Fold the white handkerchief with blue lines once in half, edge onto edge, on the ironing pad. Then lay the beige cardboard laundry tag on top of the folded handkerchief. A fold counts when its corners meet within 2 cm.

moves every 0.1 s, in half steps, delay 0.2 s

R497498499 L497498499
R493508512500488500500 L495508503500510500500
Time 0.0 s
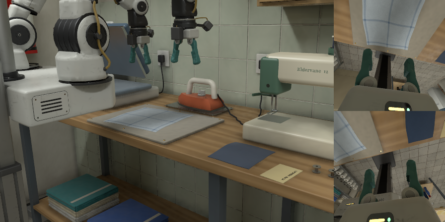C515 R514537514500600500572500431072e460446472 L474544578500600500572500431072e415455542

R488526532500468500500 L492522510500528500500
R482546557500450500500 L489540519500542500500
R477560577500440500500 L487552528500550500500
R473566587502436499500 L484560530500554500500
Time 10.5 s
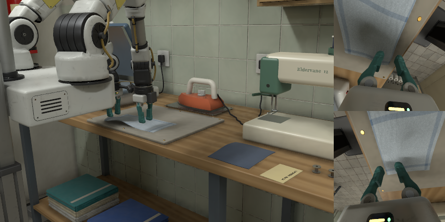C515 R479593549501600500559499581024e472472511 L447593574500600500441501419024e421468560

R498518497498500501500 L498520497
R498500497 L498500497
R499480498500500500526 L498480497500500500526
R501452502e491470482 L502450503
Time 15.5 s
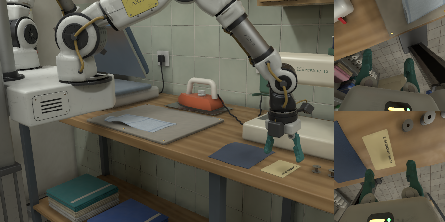C515 R572591456510599509569500427072e511485458 L417560591500600500516500401072e393449545

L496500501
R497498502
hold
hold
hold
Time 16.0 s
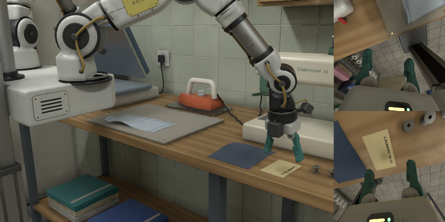C515 R572591457510599509569500427072e511484459 L417560591500600500516500401072e393449546

R500506519
R505516537
R509528542
R506534534502502499500
R502534518
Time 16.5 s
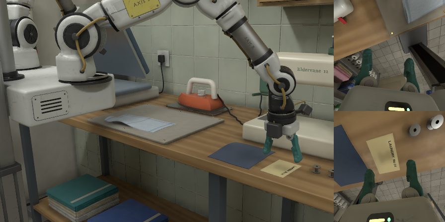C515 R573594461509599509569500427072e512486461 L417560591500600500516500401072e393449546

R499530506 L497498499
R497524499
R497518499
R498514501
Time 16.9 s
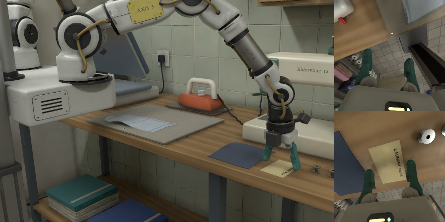C515 R574601465510599509568500427072e514492463 L417560591500600500516500401072e393449546

R498512501
R498510501500500500490
R498510501500500500490
R498510501498500501490
